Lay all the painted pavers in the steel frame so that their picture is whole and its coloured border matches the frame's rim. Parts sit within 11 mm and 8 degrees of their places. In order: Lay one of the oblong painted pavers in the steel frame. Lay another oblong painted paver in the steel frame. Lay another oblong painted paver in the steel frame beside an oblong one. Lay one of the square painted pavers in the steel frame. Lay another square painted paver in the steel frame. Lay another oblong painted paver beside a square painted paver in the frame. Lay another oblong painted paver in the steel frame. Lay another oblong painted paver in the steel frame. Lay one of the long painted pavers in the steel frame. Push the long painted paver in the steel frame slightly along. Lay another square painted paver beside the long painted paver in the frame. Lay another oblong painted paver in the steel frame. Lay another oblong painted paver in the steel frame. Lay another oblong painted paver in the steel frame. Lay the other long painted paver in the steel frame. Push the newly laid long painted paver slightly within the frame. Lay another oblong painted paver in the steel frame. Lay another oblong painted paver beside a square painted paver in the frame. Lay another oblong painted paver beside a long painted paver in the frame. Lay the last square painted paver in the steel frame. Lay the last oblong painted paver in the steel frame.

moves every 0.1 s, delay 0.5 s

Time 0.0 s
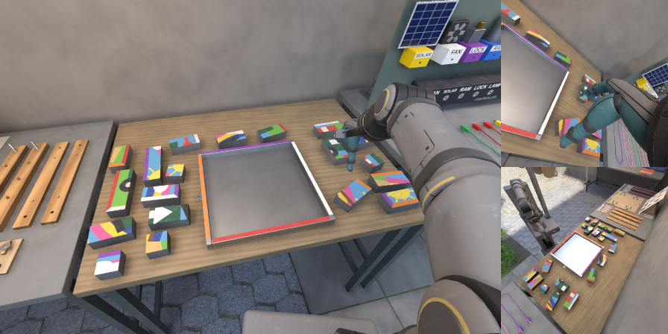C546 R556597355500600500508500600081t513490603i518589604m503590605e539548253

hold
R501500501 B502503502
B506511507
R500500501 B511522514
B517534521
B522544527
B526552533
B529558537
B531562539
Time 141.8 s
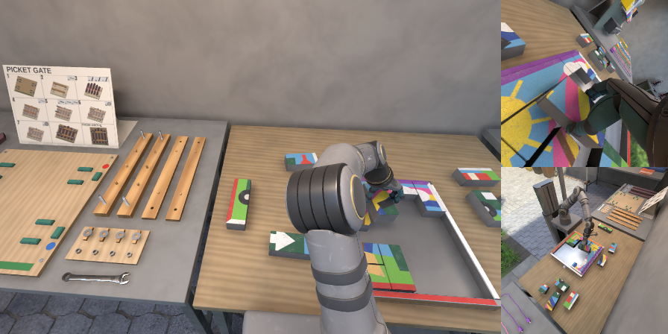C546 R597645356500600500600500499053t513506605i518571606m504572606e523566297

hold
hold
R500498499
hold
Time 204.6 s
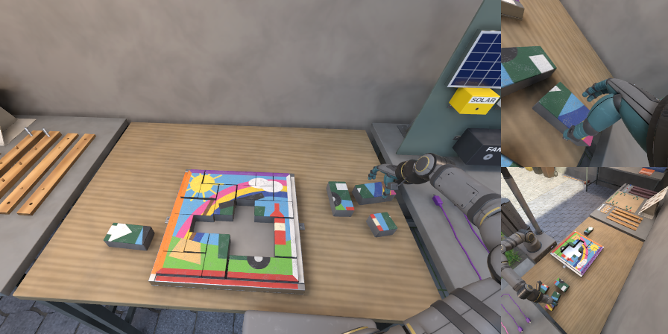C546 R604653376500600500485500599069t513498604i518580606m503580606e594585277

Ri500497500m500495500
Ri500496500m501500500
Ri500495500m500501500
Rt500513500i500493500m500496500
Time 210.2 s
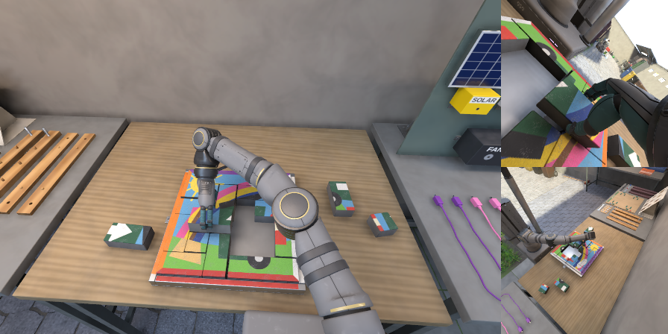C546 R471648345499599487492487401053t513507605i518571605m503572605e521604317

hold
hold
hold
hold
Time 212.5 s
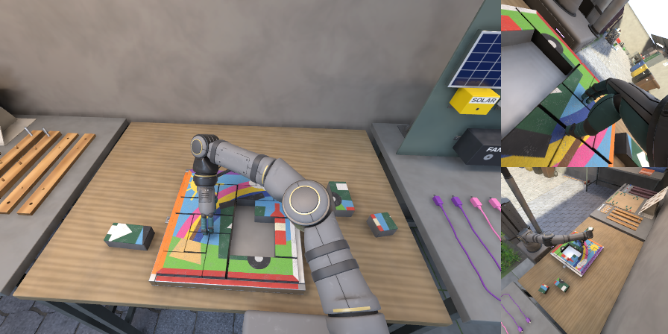C546 R472651344500600499492499400059t513503605i518575606m503575606e527599318

R580499521500533500500
R580499521500534500500t500501500e557492476
R580499521500533500500e551495474
R579500521500534500500e545497474
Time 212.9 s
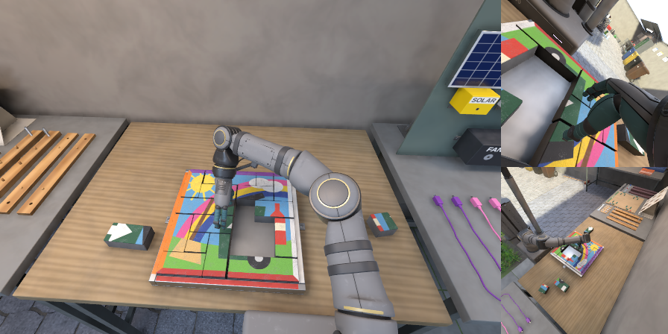C546 R485647348500600500473500404071t513497605i518581606m503581606e543593317

R579500521500533500500e538498474
R579500521500534499500e532500476
R579500521500534499500
R579499520500534499500
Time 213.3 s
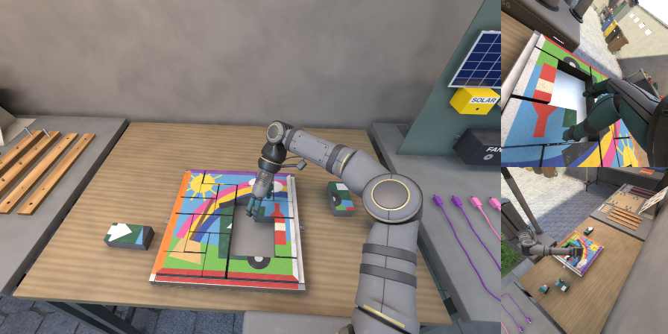C546 R510647354499600500439500421071t513498605i518581606m503580606e564588311

R577499520500532500500
R573500519500530500500
R559503516500525500500
R544507512500519499500
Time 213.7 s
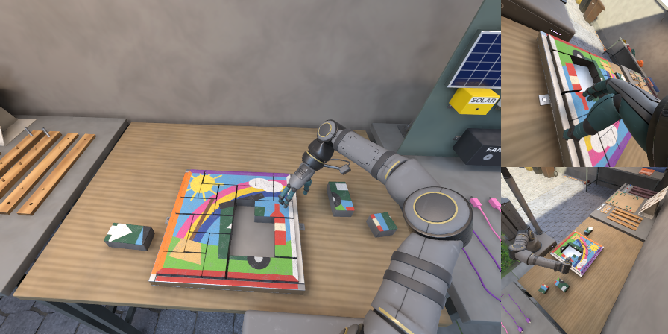C546 R536647361499600500413500450070t513498605i518581606m503580606e577588302

R526511507500511499500
R512512503
R503509501
hold
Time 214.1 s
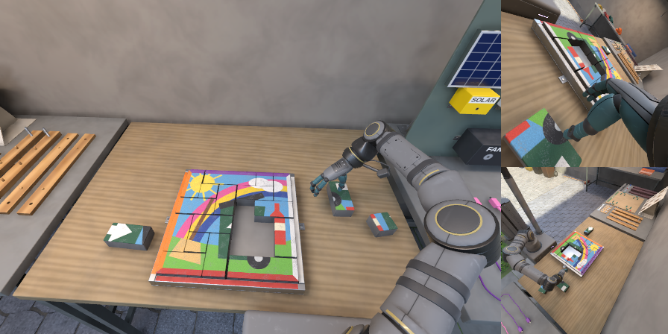C546 R562647367499600500401499486070t513498605i518581606m503580606e584590297

R500501500
hold
hold
hold
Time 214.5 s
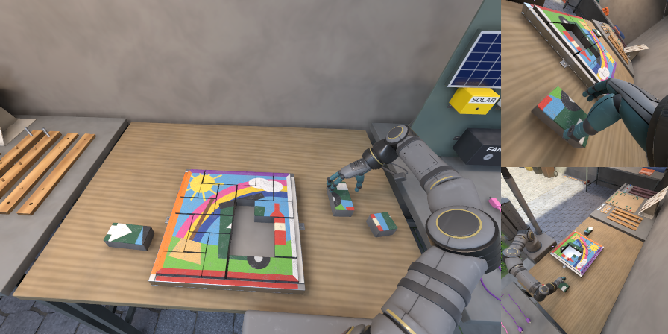C546 R574650370500600500400500503070t513498605i518581606m503580606e586593297

hold
hold
hold
R499500501500501500500
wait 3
R499504500
R499510500
R498517501
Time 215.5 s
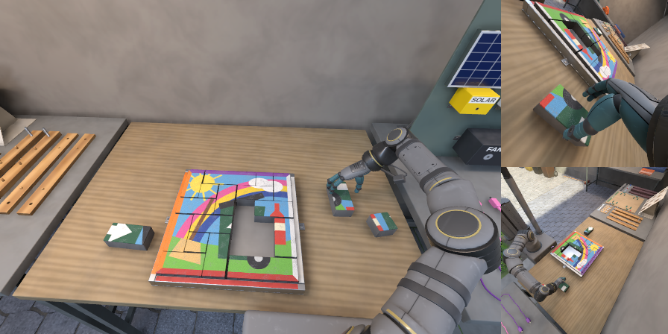C546 R574651370500600500400500503070t513498605i518581606m503580606e586593297

R499521501t500502500i500498500m500498500
R499521501500500501500t500504500i500496500m500496500
R500517500t500504500m500496500
R500511500t500504500i500496500m500495500
Rt500504500i500496500m500495500
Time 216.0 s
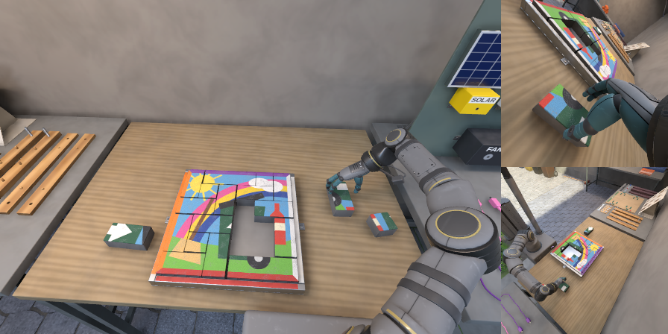C546 R573652371500600500400500504070t513498605i518581606m503580606e586593297

Rt500504500i500496500m500495500
Rt500499500i500496500m500495500
Ri500496500m500500499
Ri500496500
